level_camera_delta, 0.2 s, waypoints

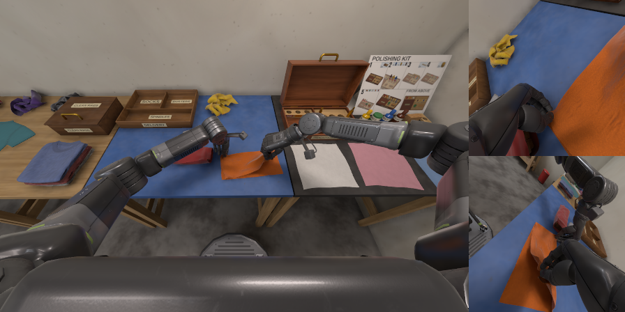R 146 543 378, 0 100 9, -100 0 5, 0, tips 16 41 125, 21 54 126, 2 49 126, -13 47 122, -28 49 109. L -47 603 433, -2 97 -25, -12 -26 -96, 0, tips 17 -43 122, 21 -57 124, 4 -51 126, -13 -50 121, -28 -52 109. Base. Head 0 54. Camera 623, 0 82 58, 100 0 0

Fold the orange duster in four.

R504500516499501500501t502523490i499488495m502493496r500500500l500500500 L500500500t500486494i499506498m500506497r500500500l500500500 B500500500
